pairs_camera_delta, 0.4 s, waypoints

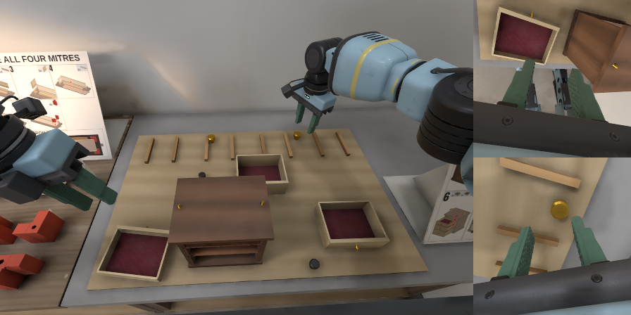R 209 -102 664, 1 65 76, -51 -65 56, 45. L -225 66 345, 34 60 73, 94 -25 -23, 40. Base. Head -3 50. Camera 520, 0 -64 -77

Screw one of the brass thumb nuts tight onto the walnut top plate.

R: position x=-1 y=+10 z=+15 rotation rx=+1.0 ry=-1.0 rz=-1.6 | L: position x=+0 y=+0 z=+0 | base forward=+0 left=+0 turn_left=+0.0 | head pan=-0.1 tilt=+0.0
